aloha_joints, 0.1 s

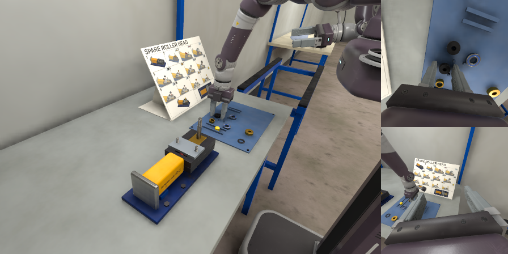R joints 60 14 60 133 -71 -86 138, 325 -224 317, 94 26 -22, 31 -92 25, 94. L joints -18 83 -5 80 0 22 114, 495 45 17, 0 0 -100, -100 -10 0, 38. Torso joints 902. Base. Camera 174 766 448, 45 -71 -54, -82 -56 6
[-0.319, 1.452, -0.094, 1.392, -0.006, 0.387, 1.995, 0.40, 1.043, 0.249, 1.054, 2.323, -1.241, -1.499, 2.410, 1.00, 0.902, 0.000, 0.000, 0.000]

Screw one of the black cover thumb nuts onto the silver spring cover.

[-0.318, 1.448, -0.091, 1.399, -0.001, 0.374, 1.989, 0.17, 1.043, 0.249, 1.054, 2.323, -1.241, -1.499, 2.409, 1.00, 0.902, 0.000, 0.000, 0.000]
